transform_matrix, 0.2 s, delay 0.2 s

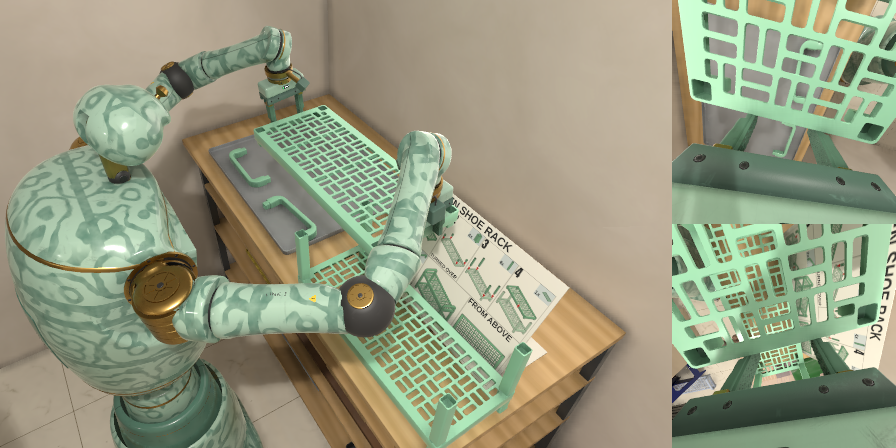R 563 -293 1108, 10 -2 -99, 99 3 10, 70. L 550 259 1109, 10 2 -100, -100 -2 -10, 70. Base. Camera 32 -823 1825, 39 62 -68, 85 -53 -1
right matrix: -0.023 0.995 0.098 0.563 0.999 0.025 -0.024 -0.293 -0.027 0.097 -0.995 1.108; gripper: 0.070
left matrix: 0.024 -0.995 0.096 0.550 -1.000 -0.022 0.019 0.259 -0.017 -0.097 -0.995 1.109; gripper: 0.070
base: 0.000 0.000 0.000

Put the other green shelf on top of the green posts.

right matrix: -0.014 0.996 0.090 0.562 1.000 0.014 -0.001 -0.279 -0.002 0.090 -0.996 1.109
left matrix: 0.024 -0.995 0.097 0.549 -1.000 -0.025 -0.005 0.245 0.008 -0.097 -0.995 1.110
base: 0.000 -0.018 0.001
